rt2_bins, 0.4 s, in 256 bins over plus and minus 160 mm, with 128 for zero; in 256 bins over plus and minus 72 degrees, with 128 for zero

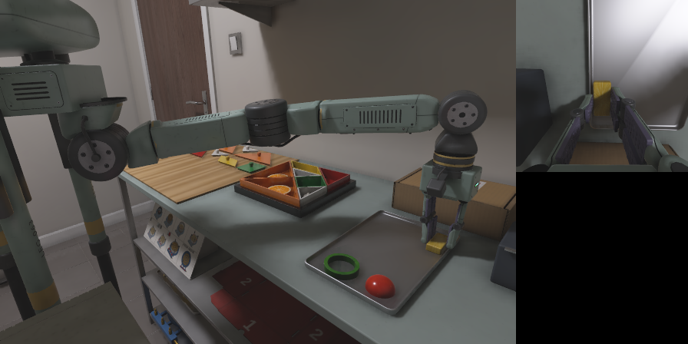R 891 -204 31, 0 1 -100, -56 83 0, 28. Base. Camera 471 -673 369, 12 94 -33, 99 -15 -6

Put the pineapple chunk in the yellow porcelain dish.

0 127 129 141 128 128 128 203 128 128 128
